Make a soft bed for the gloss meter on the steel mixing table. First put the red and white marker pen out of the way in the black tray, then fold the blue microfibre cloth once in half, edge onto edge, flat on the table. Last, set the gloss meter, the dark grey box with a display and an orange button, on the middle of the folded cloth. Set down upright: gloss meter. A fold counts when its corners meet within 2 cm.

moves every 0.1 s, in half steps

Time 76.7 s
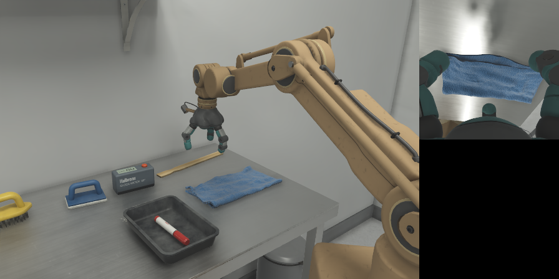C521 R495611529500600501592499538101t500439620i553531619m447530619e542534433

R426496478502426501500
R426498478502426501500
R426500478504428501500
R422502478506426500500
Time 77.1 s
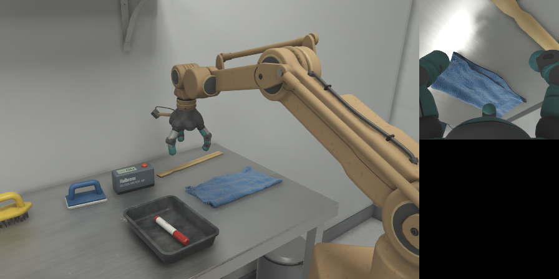C521 R479611524499600503559498581101t500439620i553531619m447531619e535537431

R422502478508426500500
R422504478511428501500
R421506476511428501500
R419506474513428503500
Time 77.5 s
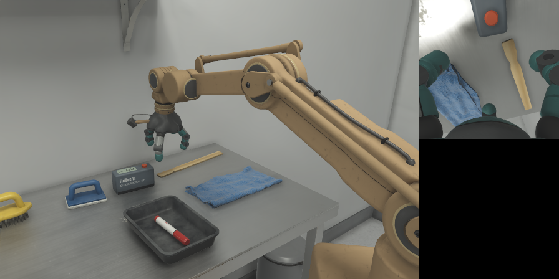C521 R462612519496600509509492599101t500439620i553531619m447531619e528540428

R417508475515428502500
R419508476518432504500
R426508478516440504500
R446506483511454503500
